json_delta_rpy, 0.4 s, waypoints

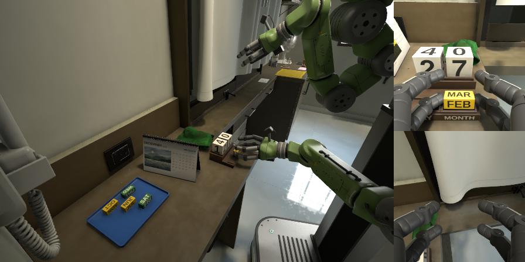R 379 -279 358, 68 -39 -62, -50 -86 0, 50, tips 19 -33 146, 18 33 146, -18 33 146, -18 -33 147. L 374 -104 51, 91 -34 -25, -36 -93 -1, 39, tips 18 28 147, 18 -27 147, -18 -28 147, -18 28 147. Camera 413 555 505, 17 -84 -51, -98 -20 0

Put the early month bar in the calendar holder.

{"right": {"position": {"x": 0.0, "y": 0.1, "z": 0.0}, "thumb": {"thumb_x": 0.0, "thumb_y": -0.8, "thumb_z": 0.1}, "index": {"index_x": 0.0, "index_y": -0.1, "index_z": 0.1}, "middle": {"middle_x": 0.0, "middle_y": 0.0, "middle_z": -0.3}, "ring": {"ring_x": 0.0, "ring_y": 0.1, "ring_z": 0.1}}, "left": {"position": {"x": -1.0, "y": 1.1, "z": -2.7}, "rotation": {"roll": -0.8, "pitch": 0.6, "yaw": 0.0}, "thumb": {"thumb_x": 0.0, "thumb_y": 0.2, "thumb_z": 0.1}, "index": {"index_x": 0.0, "index_y": -0.3, "index_z": 0.1}, "middle": {"middle_x": 0.0, "middle_y": 7.2, "middle_z": -1.5}, "ring": {"ring_x": 0.0, "ring_y": -8.6, "ring_z": -1.9}}}
